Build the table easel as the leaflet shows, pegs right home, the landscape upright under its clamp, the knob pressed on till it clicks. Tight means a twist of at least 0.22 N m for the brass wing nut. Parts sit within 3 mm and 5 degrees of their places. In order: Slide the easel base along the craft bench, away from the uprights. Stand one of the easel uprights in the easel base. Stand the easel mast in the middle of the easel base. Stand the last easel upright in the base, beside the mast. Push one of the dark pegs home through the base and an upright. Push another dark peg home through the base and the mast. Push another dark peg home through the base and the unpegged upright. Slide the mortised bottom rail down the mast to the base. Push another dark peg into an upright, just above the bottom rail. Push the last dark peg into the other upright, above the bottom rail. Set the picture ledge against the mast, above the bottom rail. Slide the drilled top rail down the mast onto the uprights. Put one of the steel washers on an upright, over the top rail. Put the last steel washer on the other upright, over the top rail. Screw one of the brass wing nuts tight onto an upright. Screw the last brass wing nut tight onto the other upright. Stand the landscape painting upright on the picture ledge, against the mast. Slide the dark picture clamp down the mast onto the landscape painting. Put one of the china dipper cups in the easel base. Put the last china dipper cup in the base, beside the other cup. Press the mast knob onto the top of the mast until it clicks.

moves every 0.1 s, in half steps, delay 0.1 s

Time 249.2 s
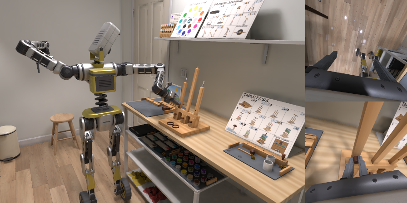C517 R547616618577559525555458428014e512560672 L280574679500600500585500553110e283522606

R500500500
hold
hold
hold
R500500500500500500510
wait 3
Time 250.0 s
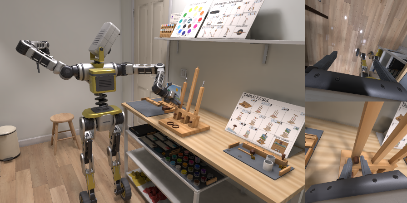C517 R547616618577559525555458428024e512560672 L280574679500600500585500553110e283522606

hold
R493496496
R482490487500498500500
R470476468490492496500
R463462448478484491503
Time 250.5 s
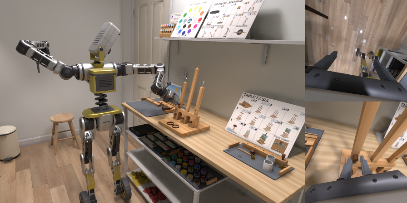C517 R544613614577559525557455431024e511560669 L280574679500600500585500553110e283522606

R471470439461472487500
R489490440447462485500
R506506451448464486500
R511514464455470490500
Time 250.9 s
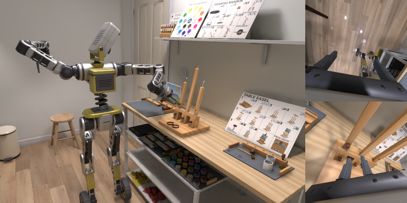C517 R540610602577559524564431466027e509561658 L280574679500600500585500553110e283522606

R507510480471480496500
R504504493489494498500
hold
hold
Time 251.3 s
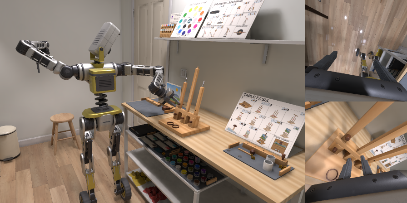C517 R541612599577560522564426481027e509563657 L280574679500600500585500553110e283522606

hold
B498500500
B492500500
B484500500
B477500500
